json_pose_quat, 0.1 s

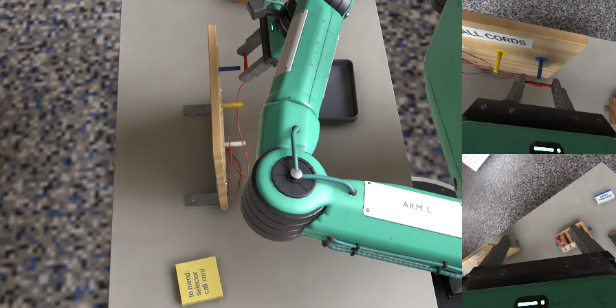R 344 -570 368, 77 4 -64, -27 -88 -38, 110. L 457 -213 193, 62 -4 -78, -6 -100 0, 48. Base. Camera 529 452 1122, -2 -46 -89, -99 11 -4
{"right": {"position": [0.344, -0.570, 0.368], "rotation": [0.118, -0.882, 0.210, -0.406], "gripper": 0.110}, "left": {"position": [0.457, -0.213, 0.193], "rotation": [0.008, 0.944, -0.029, 0.329], "gripper": 0.048}, "base": [0.000, 0.000, 0.000]}

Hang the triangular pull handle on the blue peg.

{"right": {"position": [0.344, -0.569, 0.368]}, "left": {"position": [0.459, -0.213, 0.193], "gripper": 0.045}}
